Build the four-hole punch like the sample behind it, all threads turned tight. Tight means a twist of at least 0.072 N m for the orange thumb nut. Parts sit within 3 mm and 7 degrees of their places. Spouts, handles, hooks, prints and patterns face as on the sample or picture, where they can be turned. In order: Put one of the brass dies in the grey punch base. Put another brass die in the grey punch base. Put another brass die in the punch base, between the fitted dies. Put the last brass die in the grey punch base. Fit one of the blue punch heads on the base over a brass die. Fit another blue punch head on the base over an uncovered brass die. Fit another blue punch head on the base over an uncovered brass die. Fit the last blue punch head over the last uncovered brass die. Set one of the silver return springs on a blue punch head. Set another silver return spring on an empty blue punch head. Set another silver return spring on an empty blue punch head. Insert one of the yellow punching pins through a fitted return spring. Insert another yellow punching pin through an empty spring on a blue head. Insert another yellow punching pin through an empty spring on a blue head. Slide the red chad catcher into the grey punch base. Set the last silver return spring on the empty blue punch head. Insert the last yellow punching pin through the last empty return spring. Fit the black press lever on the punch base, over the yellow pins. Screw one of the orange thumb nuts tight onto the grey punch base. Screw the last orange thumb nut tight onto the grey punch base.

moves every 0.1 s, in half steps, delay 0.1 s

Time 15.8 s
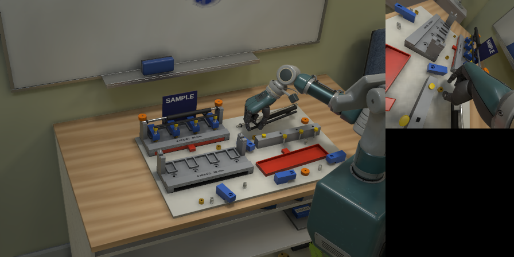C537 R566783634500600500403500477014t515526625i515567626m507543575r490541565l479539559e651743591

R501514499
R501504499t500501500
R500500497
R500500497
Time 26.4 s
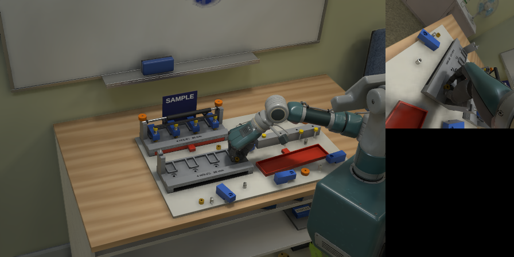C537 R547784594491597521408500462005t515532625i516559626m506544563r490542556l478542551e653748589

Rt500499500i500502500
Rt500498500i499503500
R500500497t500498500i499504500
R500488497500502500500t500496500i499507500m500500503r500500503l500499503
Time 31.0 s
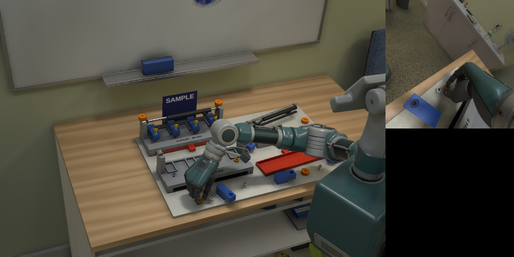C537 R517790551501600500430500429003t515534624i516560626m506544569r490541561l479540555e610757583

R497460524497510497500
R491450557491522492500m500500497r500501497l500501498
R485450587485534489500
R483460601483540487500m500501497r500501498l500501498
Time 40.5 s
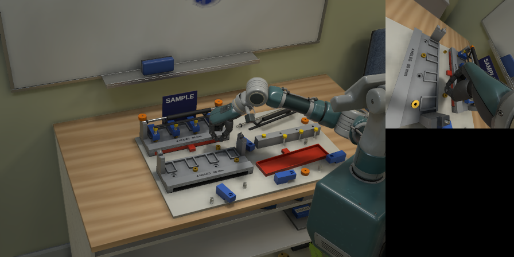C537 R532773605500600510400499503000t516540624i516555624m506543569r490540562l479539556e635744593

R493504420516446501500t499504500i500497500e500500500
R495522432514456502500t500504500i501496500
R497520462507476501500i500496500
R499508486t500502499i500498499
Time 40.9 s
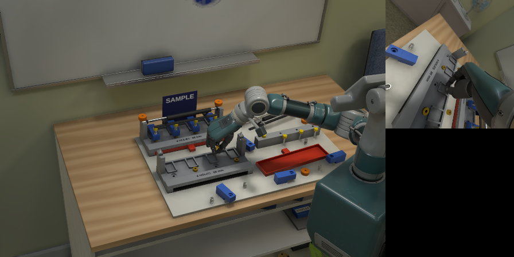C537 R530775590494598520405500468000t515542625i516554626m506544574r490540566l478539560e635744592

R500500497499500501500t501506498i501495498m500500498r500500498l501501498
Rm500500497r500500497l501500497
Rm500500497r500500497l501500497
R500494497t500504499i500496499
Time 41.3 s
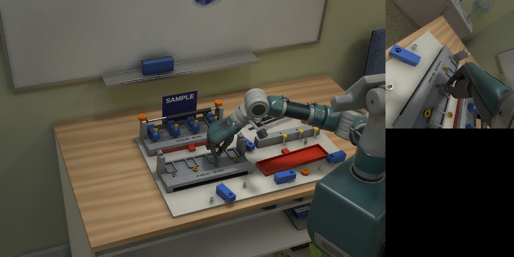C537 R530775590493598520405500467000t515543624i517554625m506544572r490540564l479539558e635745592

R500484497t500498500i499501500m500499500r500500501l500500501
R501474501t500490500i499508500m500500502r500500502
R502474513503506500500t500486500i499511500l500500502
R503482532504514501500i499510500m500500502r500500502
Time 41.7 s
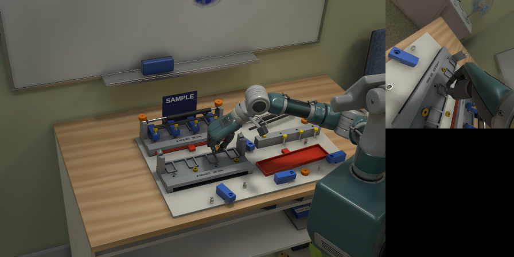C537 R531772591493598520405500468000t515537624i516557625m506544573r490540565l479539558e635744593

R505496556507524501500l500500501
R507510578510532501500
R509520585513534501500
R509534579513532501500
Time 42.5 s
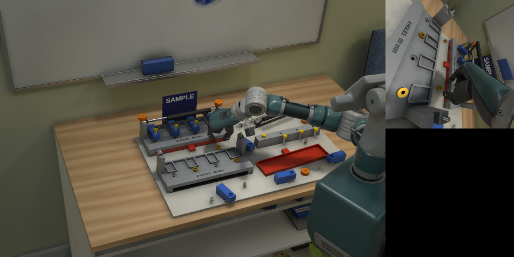C537 R533782617501595532400500504011t515528625i515565625m506544574r490540566l479539559e637746592

R500512497
R500506497
hold
hold
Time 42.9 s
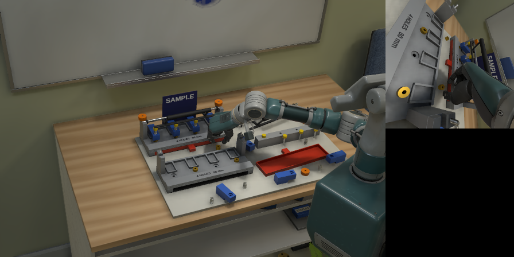C537 R533785618501595533400500504011t515528625i515565625m506544574r490540566l479539559e637747591

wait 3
R501508496
R501518496
R501522496
R500520497
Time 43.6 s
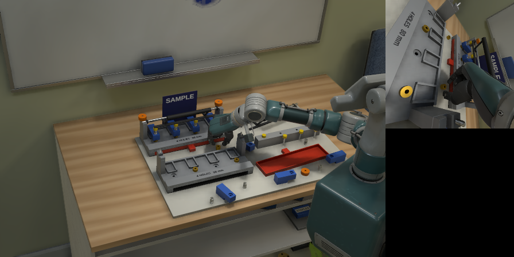C537 R533787618501594533400500504011t515528625i515565625m506544574r490540566l479539559e637748591

R500512497
R500504497
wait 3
Rt500506500i500495500
hold
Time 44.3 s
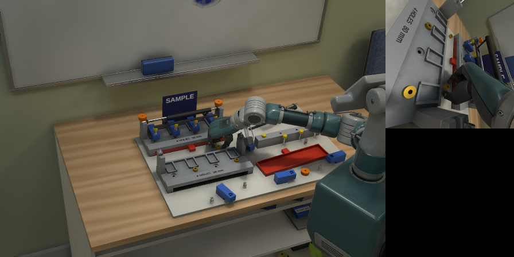C537 R533790617501595533400500504011t515528625i515565625m506544574r490540566l479539559e638749590

Rt500506500i500495500
Rt500501500i500497500
Rt501504499i501495499r500500499
Rt501509497i501491497m500500497r500500497l501500498
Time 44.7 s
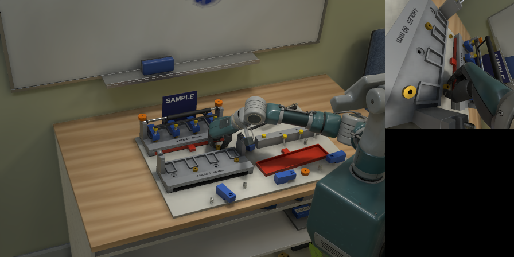C537 R533790617501595533400500504005t515532625i515561626m506544574r490540566l479539559e638749590

Rt501510497
Rt501511497i501491497m500500497r500500497l501500497
Rm500500497r500500497l501500497
Rm500500497r500500497
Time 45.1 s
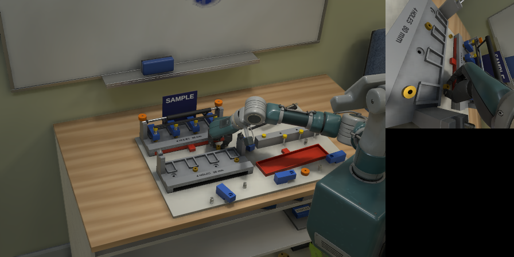C537 R533790618501595533400500504004t515533624i516560625m506544571r490540563l479539557e638749590

Rt501510497m500500497r500500497l500500498
R500492497m500500497r500500497l500500498
R500480497
R500462492497498500500m500500497r500501498l500501498
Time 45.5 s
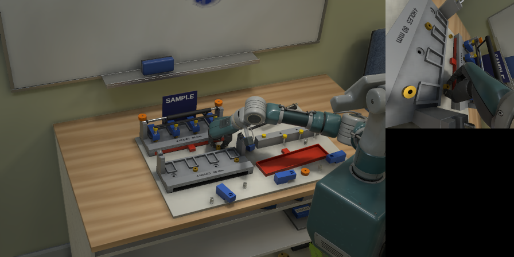C537 R533789617501595533400500504003t515534624i516560625m506544568r490540560l479539554e638749591

R498442479494492500500
R496440458492484500500m500500497
R493452434487474499500m500501498r499501499l500501499
R493474417481466496500e493488505
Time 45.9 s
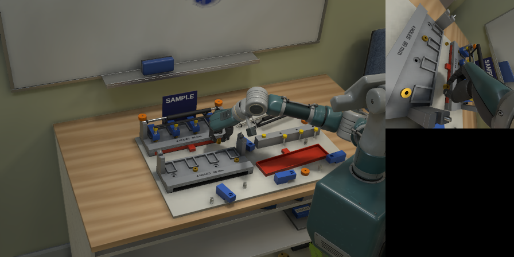C537 R533779613499596529400500498004t515534624i516560625m506544565r490540558l479540552e637746592

R489490408479462497500
R490504414480464495500m500500499r500501499l500501499
R492514427484470496500
R494518451489480498500
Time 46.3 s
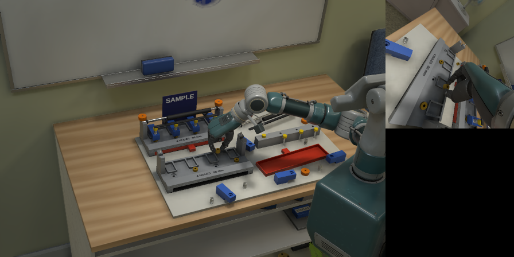C537 R531776597496598517403500476004t515534624i516560625m506545563r490541557l478541552e635745592

R499520475494490497500r500502499
R500516492499496499500
R500510497
hold
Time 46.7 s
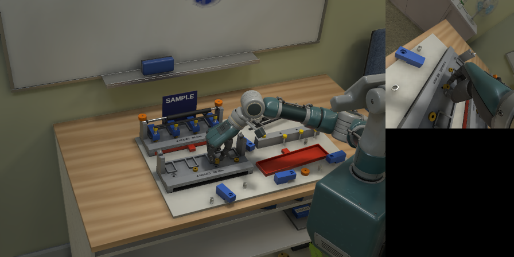C537 R530780588497599510407500464004t515534624i516560625m506545563r490543556l478542551e633747591

hold
hold
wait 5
R499504499
R497508497
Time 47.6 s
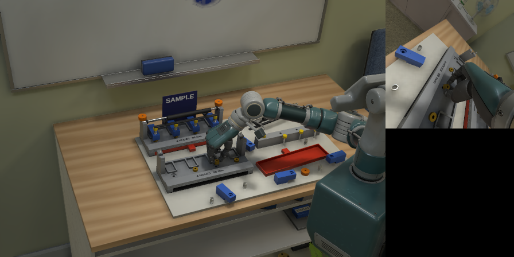C537 R530781588496599510407500463004t515534624i516560625m506545563r490543556l478542551e633747591

R497510497
R499506499
R499504499
R499504499
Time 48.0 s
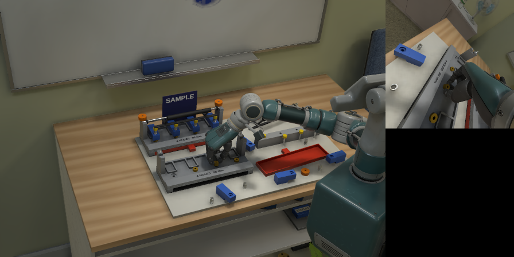C537 R530783589496599510407500463004t515534624i516560625m506545563r490543556l478542551e633748591

R499504499
hold
R500500500
hold
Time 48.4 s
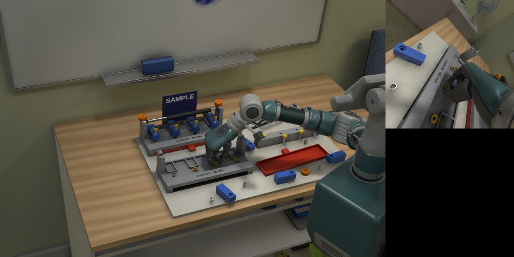C537 R530784589496599510407500463004t515534624i516560625m506545563r490543556l478542551e633749591

hold
R500500497
hold
hold
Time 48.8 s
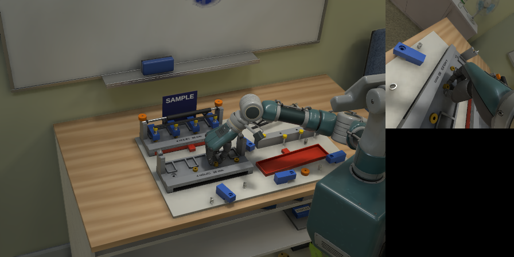C537 R530784589496599510407500463004t515534624i516560625m506545563r490543556l478542551e633749591

hold
R500500497500498500500t501507498i501493498
R500500497500494500500t500502499i500498499
Rt500499500i500501500
Rt500499500i500502500
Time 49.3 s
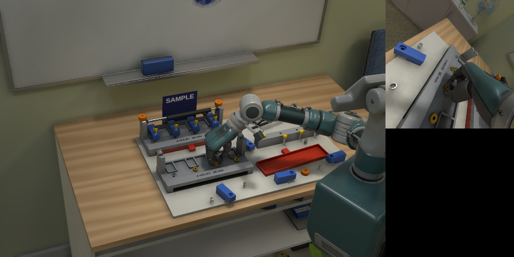C537 R530784589496599510407500462004t515533624i516560625m506545563r490543556l478542551e633749591

Rt500499500i500502500
R500496500t500498500i500503500
R499484499500504500500t500496500i499504500
R496472499500506500500t500495500
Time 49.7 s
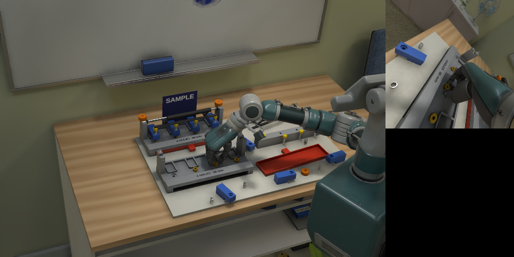C537 R530784589496599510408500461007t515531624i516563625m506545562r490543556l478542551e633749591

R476464502504506501500m500500502r500499501l500499501
R452462507507506501500t500499500r500499502
R425470513510506504500m500499507r500498506l501498505
R409484516513508504500t500501500m500499504r500499504l501499504
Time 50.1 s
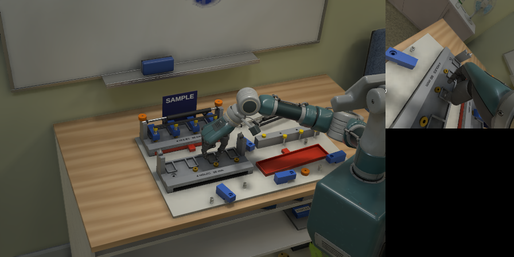C537 R524777590496599512406500465013t515527624i515566625m506545564r490542557l478541552e627746591

R400494519514508505500m500499507r500499507l501498504
R397498519514508505500m500500505r500499505l500500504
R400502519514508505500m500500505l500500504e411482475
R404510518514510505500l500500502e413482471
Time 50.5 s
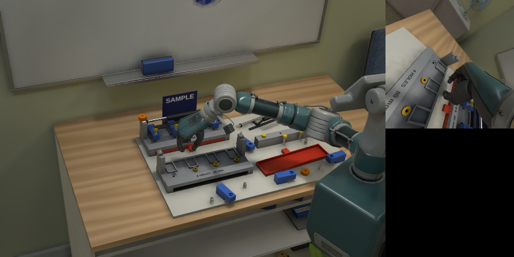C537 R504775595494598521404500470012t515528624i515566625m507543571r490541564l479539557e609744588

R417526516514508505500m500500502r500500501l501500501
R431542512513506504500
R458542507509504503500
R485534502
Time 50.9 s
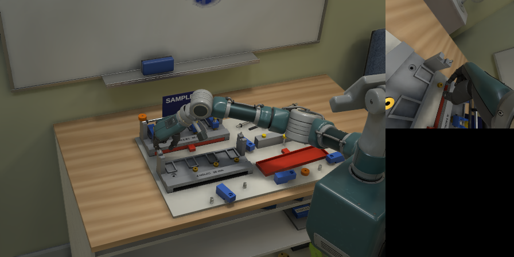C537 R486780599493595530403500476012t515528624i515566625m507543574r490540566l479539559e592742582

R500520500
R501510499
hold
hold
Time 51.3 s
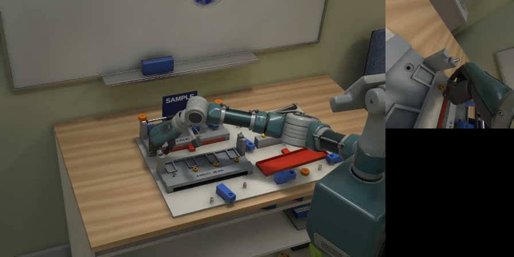C537 R484785600493595532403500477012t515528624i515566625m507543574r490540566l479539559e591743580

hold
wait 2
R501508496
R501518496
R501522496
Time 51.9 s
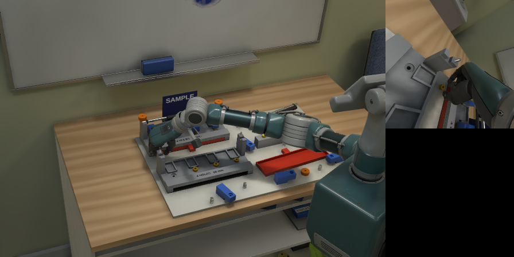C537 R483786600493595532403500477012t515528624i515566625m507543574r490540566l479539559e591744580

R500518497
R500510497
hold
hold
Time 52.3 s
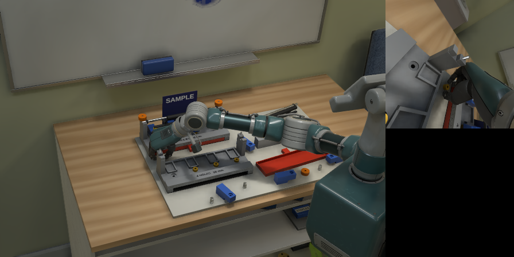C537 R483790600493595532403500477012t515528624i515566625m507543574r490540566l479539559e591746579

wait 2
Rt500505500i501495500
hold
Rt500505500i501495500
Rt500505500i500495500
Rt500501500i500498500
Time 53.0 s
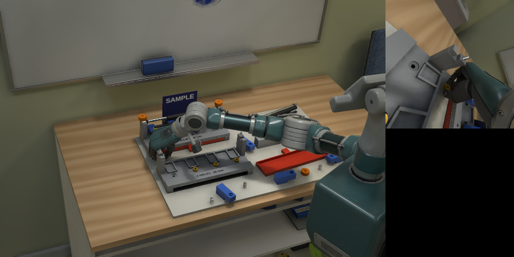C537 R483790600493595532403500477006t515532625i516562626m507543574r490540566l479539559e591746579

Rt500505498i500495498m500500499r500500499l500500499
Rt501509497i501491497m500500497r500500497l500500497
Ri501492497
Rt501509498i501492498m500500497r500500497
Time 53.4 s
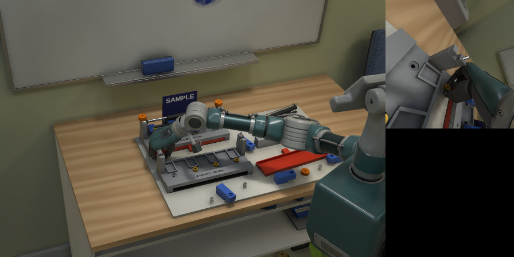C537 R484790600493595532403500477004t515533624i516560625m507543573r490540565l479539558e591746579

Rm500500497r500500497l501501498
Rm500500497l501501498
Rm500500497r500500497l501501498
Rt501509497m500500497r500500497l500500498
R500492497
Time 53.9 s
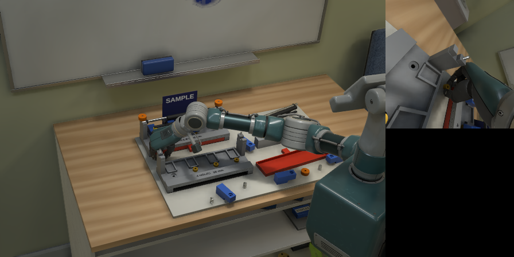C537 R484790600493595532403500477004t515533625i515560626m507544569r490540561l479540555e591746579

R500478497m500500497r500501497l500500498
R501454496501500501500
R503428491501498501500i502491497m500500497l500501498
R508410483504498501500
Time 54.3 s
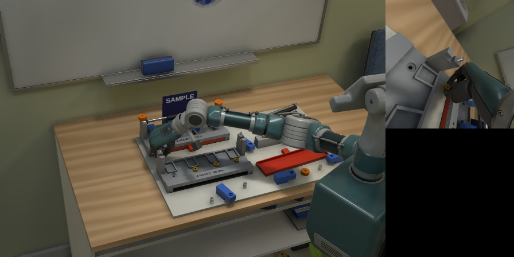C537 R483785600492594532403500477004t515534624i515560626m507544565r491541557l479540552e591744580

R512404473507496501500m500501498r499501499e509460519
R520412458509494503500e516466521
R529428439513492504500e525478520
R534454425517490505500
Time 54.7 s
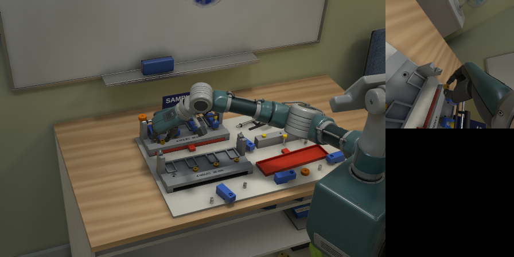C537 R486766595490593536404499474004t515533624i516560625m507545563r490542556l478541551e594736584

R537480419519488504500
R533516429516490504500
R525552444513492504500
R517576461509494503500
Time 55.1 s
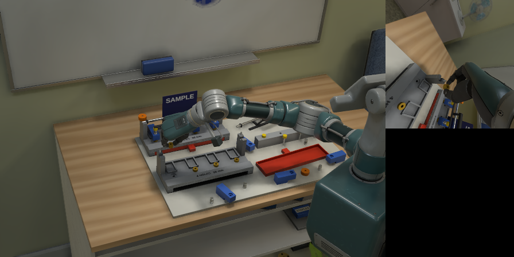C537 R493761580483587546406500466004t515533624i516560625m507545563r490542556l478541551e600738587

R510584477504496501500
R505574488
R501552496
R500528497
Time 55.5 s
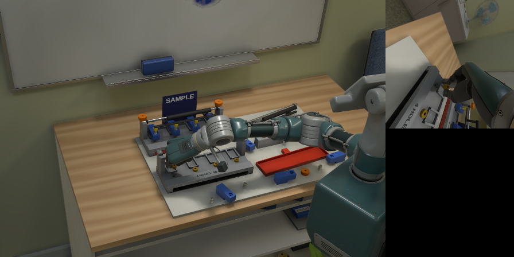C537 R496777574481585549407500464004t515533624i516560625m507545563r490542556l478541551e604747585

R500512497
R500504497
hold
hold
